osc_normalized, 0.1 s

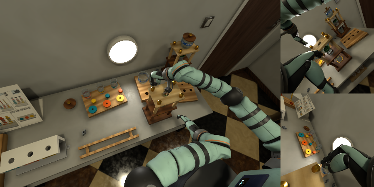R 645 -35 381, 0 0 -100, 96 26 0, 0, tips 12 37 102, 21 41 105, 4 42 105. L 364 -25 334, 0 0 -100, -97 25 0, 81, tips 12 31 89, 18 -110 89, 3 -110 91. Base. Camera 390 287 965, 37 -34 -87, -58 -81 7

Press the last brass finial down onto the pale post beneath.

[0.000, 0.000, 0.000, 0.000, 0.000, 0.000, 1.00, 0.000, 0.000, 0.000, 0.000, 0.000, 0.000, 0.000, 0.000, 0.000, 0.000, 0.000, 0.000, 0.000, 0.000, 0.000, -1.00, 0.000, 0.000, 0.000, 0.000, 0.000, 0.000, 0.000, 0.000, 0.000, 0.000, 0.000, 0.000]
